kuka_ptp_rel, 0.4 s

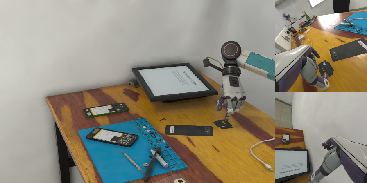R joints 109 22 -84 98 -108 91 -106, 541 13 493, 0 0 -100, 100 0 0, 93, tips 15 -10 122, 21 103 119, 4 105 123, -13 105 119, -28 101 98. L joints -5 -1 -7 111 -41 -115 118, 326 267 40, 19 11 -98, 53 -85 1, 36, tips 15 -10 113, 15 -85 114, 7 -36 87, -8 -31 79, -18 -32 70. Torso joints 481. Camera 44 1599 692, 38 -84 -39, -91 -40 -2

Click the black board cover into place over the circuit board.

L: PTP_REL {A1 0.03, A2 -0.45, A3 0.42, A4 -0.93, A5 -0.09, A6 0.47, A7 1.04}
L: GRIP(36.0)
